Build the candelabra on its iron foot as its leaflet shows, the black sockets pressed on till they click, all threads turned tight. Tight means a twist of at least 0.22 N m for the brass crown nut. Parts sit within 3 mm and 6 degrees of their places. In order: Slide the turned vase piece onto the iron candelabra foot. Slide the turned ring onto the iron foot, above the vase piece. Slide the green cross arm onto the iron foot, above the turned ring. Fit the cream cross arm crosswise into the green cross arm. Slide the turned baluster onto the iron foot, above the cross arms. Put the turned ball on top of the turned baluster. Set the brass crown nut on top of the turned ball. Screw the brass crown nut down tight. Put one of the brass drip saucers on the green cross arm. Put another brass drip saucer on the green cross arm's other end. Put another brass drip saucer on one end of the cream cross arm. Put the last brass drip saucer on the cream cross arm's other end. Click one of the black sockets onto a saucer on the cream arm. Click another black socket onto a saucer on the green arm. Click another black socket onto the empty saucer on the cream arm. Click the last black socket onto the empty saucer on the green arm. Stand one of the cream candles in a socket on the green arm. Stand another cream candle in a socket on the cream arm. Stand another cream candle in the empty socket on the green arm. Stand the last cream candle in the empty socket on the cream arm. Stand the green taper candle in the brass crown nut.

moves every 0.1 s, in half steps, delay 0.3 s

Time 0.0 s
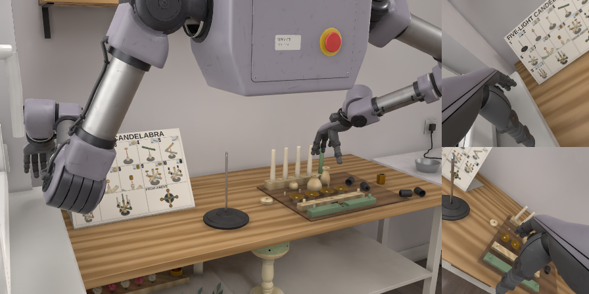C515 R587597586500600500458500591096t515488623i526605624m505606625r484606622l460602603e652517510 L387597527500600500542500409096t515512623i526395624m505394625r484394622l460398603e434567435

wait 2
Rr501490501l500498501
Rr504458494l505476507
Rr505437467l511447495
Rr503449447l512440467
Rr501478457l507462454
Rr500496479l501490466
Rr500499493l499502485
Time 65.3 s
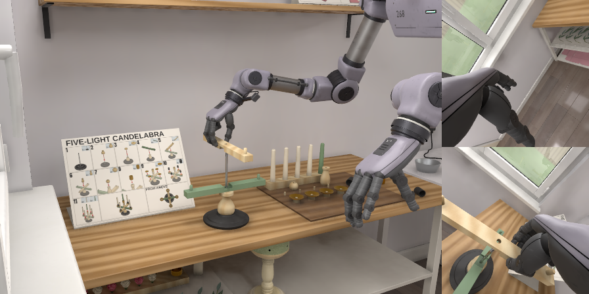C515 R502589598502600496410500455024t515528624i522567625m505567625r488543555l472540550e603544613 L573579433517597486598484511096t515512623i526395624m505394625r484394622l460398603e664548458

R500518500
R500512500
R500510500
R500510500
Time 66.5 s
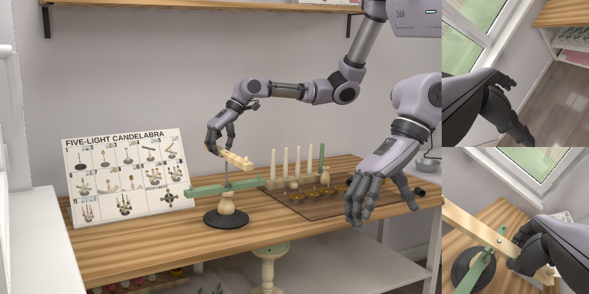C515 R502597598502600495410500455024t515528624i522567625m505567625r488543555l472540550e603545611 L573579433517597486598484511096t515512623i526395624m505394625r484394622l460398603e664548458

R500580500
R500572500
R502560500
R500542500
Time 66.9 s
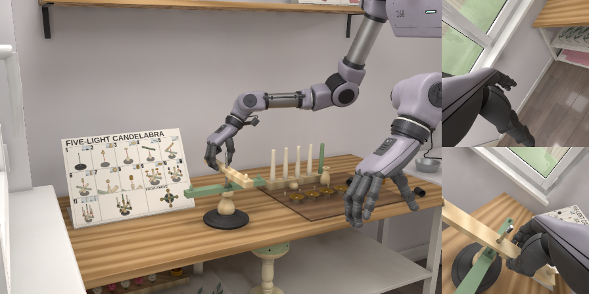C515 R502613598503600495410500455024t515528624i522567625m505567625r488543555l472540550e600546605 L573579433517597486598484511096t515512623i526395624m505394625r484394622l460398603e664548458

R500526500
R500512500
hold
hold
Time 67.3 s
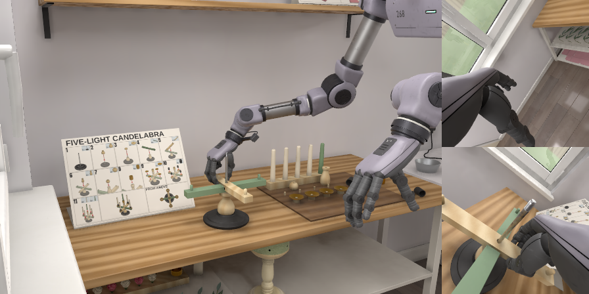C515 R502623598503600495410500455024t515528624i522567625m505567625r488543555l472540550e597546602 L573579433517597486598484511096t515512623i526395624m505394625r484394622l460398603e664548458

Rt503524492i499488496m500488496
Rt501508498i500496499m500496499
Rt500499500i500501500m500501500
hold
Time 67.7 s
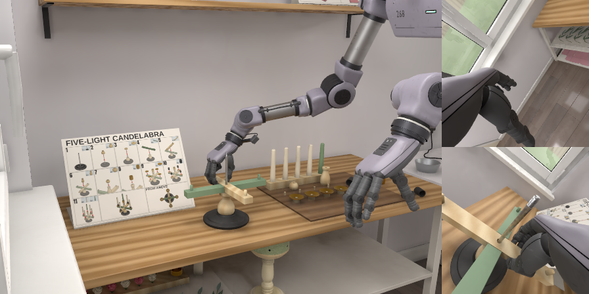C515 R502623598502600495410500456024t515528624i522567625m505567625r488543555l472540550e596546602 L573579433517597486598484511096t515512623i526395624m505394625r484394622l460398603e664548458

Ri500501500
R502502500t500500499i500501500m500501500
Rt500498500i500503500m500503500
Rt500496500i500504500m500504500
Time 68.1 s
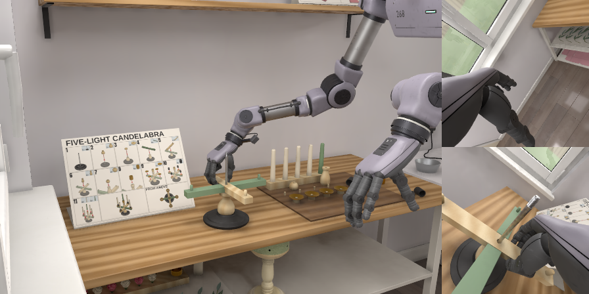C515 R502623598502600495410500456028t515525624i522569625m505568625r488543555l472540550e596546602 L573579433517597486598484511096t515512623i526395624m505394625r484394622l460398603e664548458

R500496500i500503500
R498472500t500496500i500503500m500503500r500498504l500498504
R503448504500502498500i500501500m500501500r500497506l501497505
R516448511499512492500t500495500i500504500m500504500r500498508l501498506
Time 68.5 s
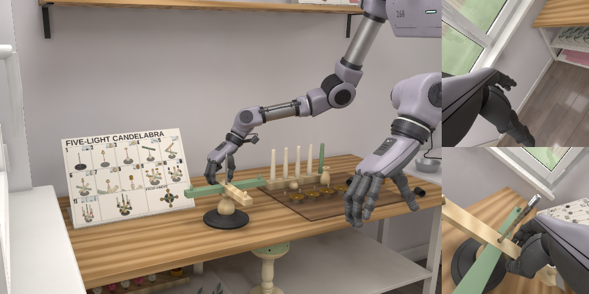C515 R502623598502600495410500456035t514522624i523572625m505572625r488543555l472540550e597547602 L573579433517597486598484511096t515512623i526395624m505394625r484394622l460398603e664548458

R532462523495524483500m500504500l500499505
R557484537493538471500i500503500r500500504l500500504
R576502550494550463500
R589518556497558462500r500500502
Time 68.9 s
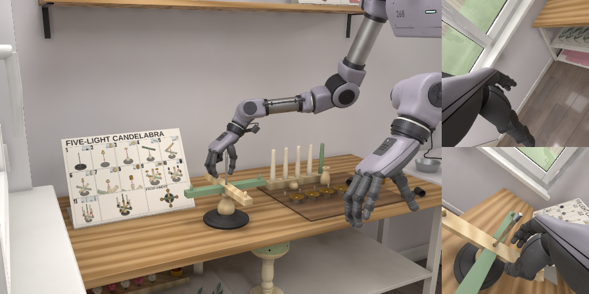C515 R506613600508599493407505464043t514518624i523576625m505576625r489540563l473537557e603546607 L573579433517597486598484511096t515512623i526395624m505394625r484394622l460398603e664548458

R593526559499562462500
R596530561504564465500t501500500
R592526563509564468500
R592524563511566472500
